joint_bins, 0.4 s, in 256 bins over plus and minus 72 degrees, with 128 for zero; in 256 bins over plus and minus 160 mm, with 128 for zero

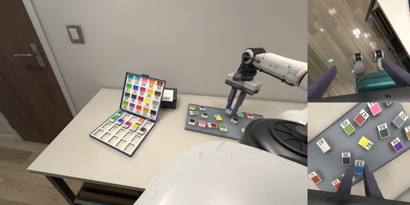R joints 89 120 -90 76 -89 89 -108, 116 -743 57, 0 0 -100, 90 -43 0, 25. L joints 138 32 -91 111 -43 98 -98, 288 100 318, 0 0 -100, 0 -100 0, 128. Torso joints 291. Base. Head -55 35. Camera 120 -72 477, 47 -67 -57, -82 -57 0

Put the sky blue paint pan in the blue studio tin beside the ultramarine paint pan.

128 138 132 170 129 131 151 40 128 128 128 128 128 128 128 255 128 128 128 128 128 128
